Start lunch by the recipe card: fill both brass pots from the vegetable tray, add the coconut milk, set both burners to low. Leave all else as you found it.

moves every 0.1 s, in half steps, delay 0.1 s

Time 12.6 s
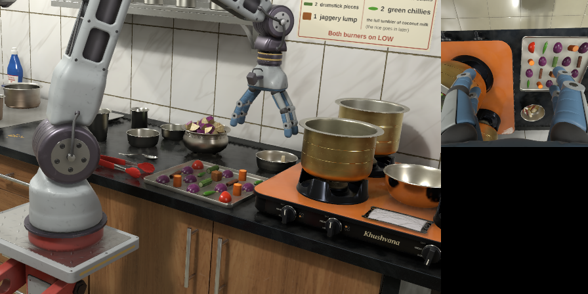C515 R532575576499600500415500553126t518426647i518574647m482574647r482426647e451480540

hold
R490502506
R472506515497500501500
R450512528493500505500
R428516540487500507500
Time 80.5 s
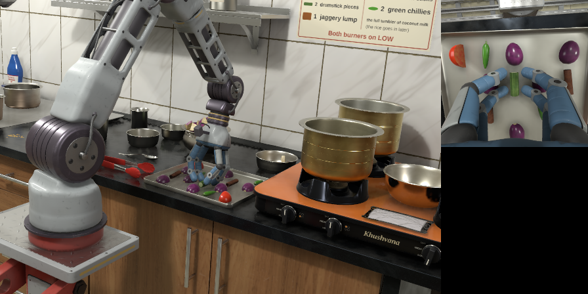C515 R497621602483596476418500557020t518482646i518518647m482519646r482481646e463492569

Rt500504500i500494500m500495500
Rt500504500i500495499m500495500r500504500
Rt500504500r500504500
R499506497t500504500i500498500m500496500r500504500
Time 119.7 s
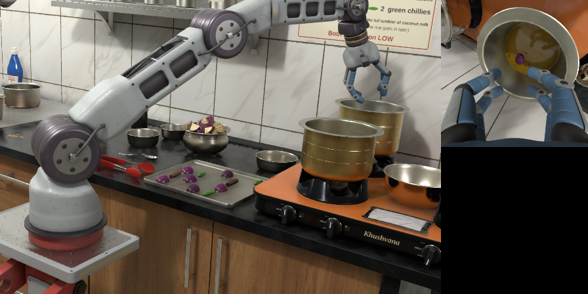C515 R602554622538591516408536511042t518471647i518529647m482529646r482471647e497517568

R394488500487512516500t500504499i500493499m500494499r500506499
R390506500487512516500t500501500i500499500m500499500r500501500
R392522501486512515500i500499500r500501500
R396534501486512518500t500504499i500495499m500496499r500505499
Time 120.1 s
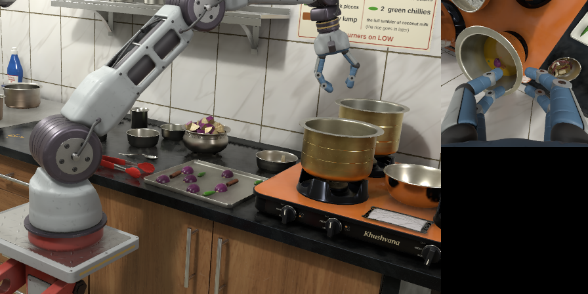C515 R579555622528596504405527516037t518473646i518526646m482527646r482474646e483503567

R398540502486512518500t500501500i500500501m500500501r500501500
R401546501487512516500t500502500i500497500m500497500r500503500
R401550501487512516500t500499501i500503501m500501501r500498501
R405554501487512516500i500502500
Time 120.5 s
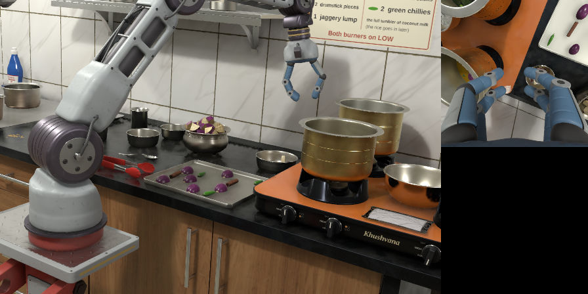C515 R558564622517598494404518523033t518475646i518524647m482525646r482476646e473497567

R407560502487512516500i500502500
R410562501487512516500
R412566500486512518500
R416570502488510519500
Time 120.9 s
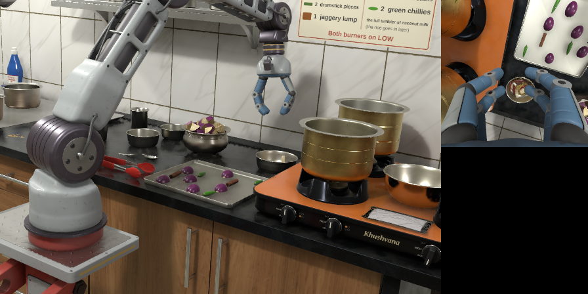C515 R538578622505598483405510530035t518474647i518526647m482526647r482475647e468495569

R419572501489510517500
R421578500487512516500
R425582502488512514500
R432586501492508512500
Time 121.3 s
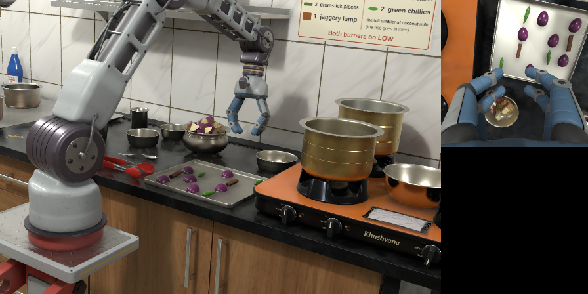C515 R521594623492597475407502537035t518474647i518526647m482526647r482475647e466497574

R442586500496504507500
R462576499498502504500
R479556501
R491530500
